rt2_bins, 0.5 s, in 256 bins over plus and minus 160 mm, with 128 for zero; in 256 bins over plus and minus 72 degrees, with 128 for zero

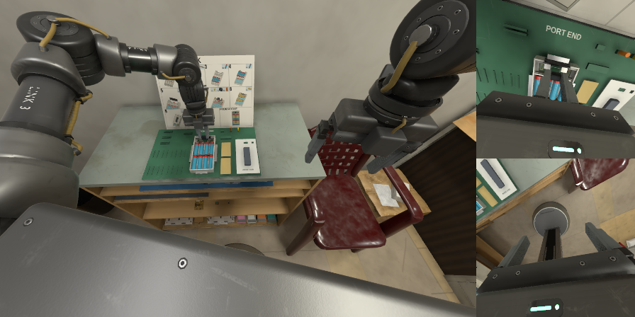R 337 -146 1171, 0 0 -100, 0 -100 0, 110. L 554 258 937, 0 0 -100, 25 -97 0, 20. Base. Camera 121 15 1430, 57 12 -81, 21 -98 0

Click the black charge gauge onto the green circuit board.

0 128 128 128 128 128 128 0 128 128 124 128 128 128 228 128 128 128
